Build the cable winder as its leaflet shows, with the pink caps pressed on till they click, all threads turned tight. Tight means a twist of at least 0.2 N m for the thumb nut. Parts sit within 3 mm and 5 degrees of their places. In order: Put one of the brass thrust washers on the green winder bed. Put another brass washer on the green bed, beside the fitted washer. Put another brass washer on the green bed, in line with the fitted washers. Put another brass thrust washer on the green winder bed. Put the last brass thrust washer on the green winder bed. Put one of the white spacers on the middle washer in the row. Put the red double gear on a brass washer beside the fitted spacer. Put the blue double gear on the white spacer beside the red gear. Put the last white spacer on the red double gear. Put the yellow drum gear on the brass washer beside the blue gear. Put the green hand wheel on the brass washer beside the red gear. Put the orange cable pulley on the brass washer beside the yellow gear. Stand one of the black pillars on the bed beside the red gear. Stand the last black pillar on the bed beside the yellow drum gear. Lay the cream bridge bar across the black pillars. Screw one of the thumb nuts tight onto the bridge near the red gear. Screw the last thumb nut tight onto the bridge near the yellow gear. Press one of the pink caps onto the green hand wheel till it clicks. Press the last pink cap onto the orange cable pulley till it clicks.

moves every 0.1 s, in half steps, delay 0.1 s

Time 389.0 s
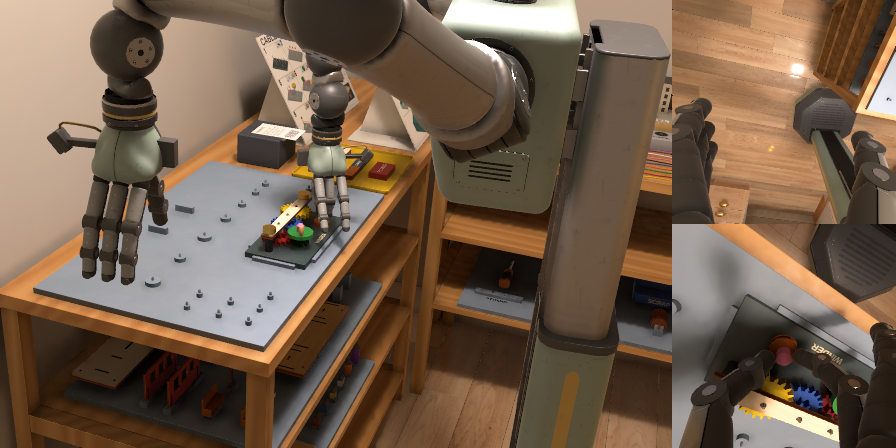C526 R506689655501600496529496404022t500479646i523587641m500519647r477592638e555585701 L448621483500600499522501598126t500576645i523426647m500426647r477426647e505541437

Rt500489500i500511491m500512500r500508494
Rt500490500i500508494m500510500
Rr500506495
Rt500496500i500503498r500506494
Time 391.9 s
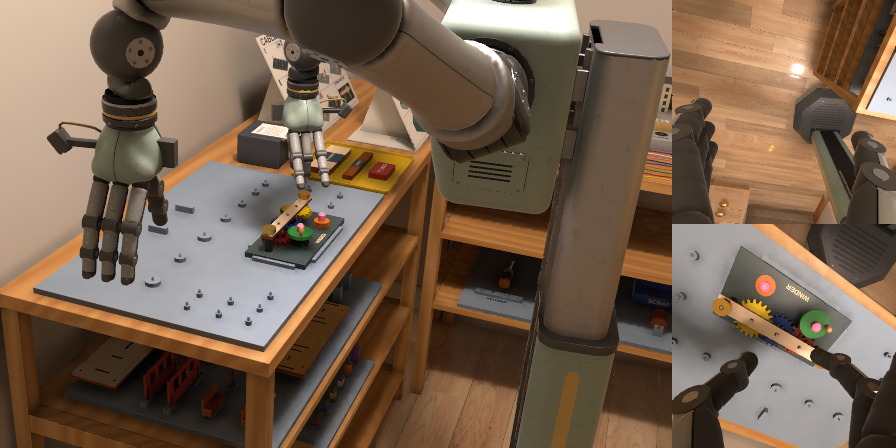C526 R493663645500600500529500404050t500465645i523603629m500533647r477598633e540567695 L448621483500600499522501598126t500576645i523426647m500426647r477426647e505541437

Rr500504496
hold
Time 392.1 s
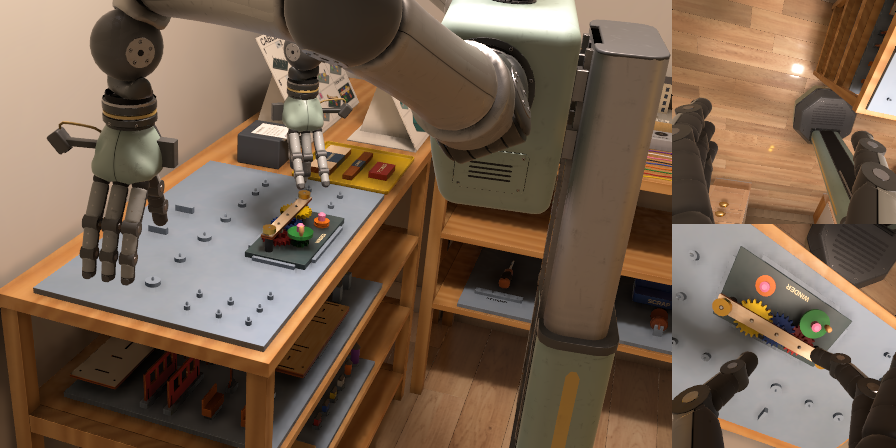C526 R493663645500600500529500404050t500465645i523603629m500533647r477598633e540567695 L448621483500600499522501598126t500576645i523426647m500426647r477426647e505541437

hold
hold
Rr500504496
hold
hold
hold
Rr500506494
hold
hold
Rr500504496
hold
hold
hold
hold
Rr500504496
hold
hold
hold
Rr500504496
hold
hold
hold
Rr500504496
Rr500506494
hold
hold
Rr500504496
hold
hold
hold
hold
Rr500504496
hold
hold
hold
Rr500504496
hold
hold
hold
Rr500504496
hold
hold
hold
Rr500504496
hold
hold
hold
hold
Rr500504496
hold
hold
hold
Rr500504497
hold
hold
Rr500504496
Rr500504497
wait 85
done
